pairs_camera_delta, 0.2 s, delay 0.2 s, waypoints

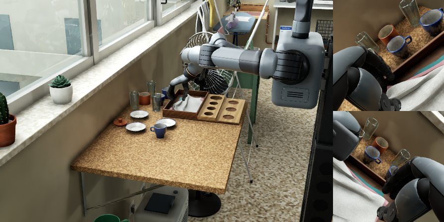R 157 -172 2101, 0 93 36, -97 -8 21, 23, tips 17 27 123, 25 67 125, 6 67 125, -14 67 121. L 61 -68 2011, 1 91 41, 94 13 -30, 34, tips 17 -22 123, 26 -72 125, 6 -72 124, -15 -72 121. Base. Camera 794, 0 -92 -39

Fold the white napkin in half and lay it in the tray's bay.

R: position x=+0 y=+0 z=+0 rotation rx=-0.1 ry=+0.3 rz=-0.6 grip=+1 thumb thumb_x=+0 thumb_y=+0 thumb_z=+0 index index_x=+0 index_y=+0 index_z=+0 middle middle_x=+0 middle_y=+0 middle_z=+0 ring ring_x=+1 ring_y=-1 ring_z=+0 | L: position x=-1 y=+8 z=+5 rotation rx=+0.2 ry=+0.2 rz=-0.6 thumb thumb_x=+0 thumb_y=+0 thumb_z=+0 index index_x=+0 index_y=+0 index_z=+0 middle middle_x=+0 middle_y=+0 middle_z=+0 ring ring_x=+0 ring_y=+0 ring_z=+0 | base forward=+0 left=+0 turn_left=+0.0
